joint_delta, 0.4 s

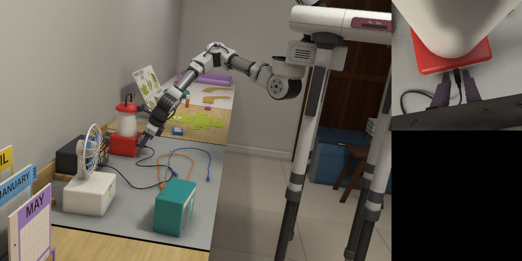R joints 25 104 -119 111 -118 64 -99, 758 156 834, 46 -10 -88, 21 -95 22, 24. Torso joints 668. Base. Camera 38 1518 1367, 33 -90 -28, -92 -37 11

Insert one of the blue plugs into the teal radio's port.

R513530526527526511499500 B500500500
